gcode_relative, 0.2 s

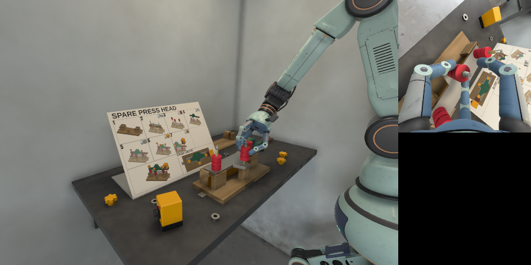R 365 76 140, 29 63 -72, 95 -9 31, 41, tips 0 -27 146, 30 18 146, -20 13 147. Base. Camera 210 729 391, 44 -85 -29, -89 -46 1

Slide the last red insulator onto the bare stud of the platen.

G91 G1 X-0.7 Y0.1 Z-11.8 A0.0 B0.0 C0.0 S26.8
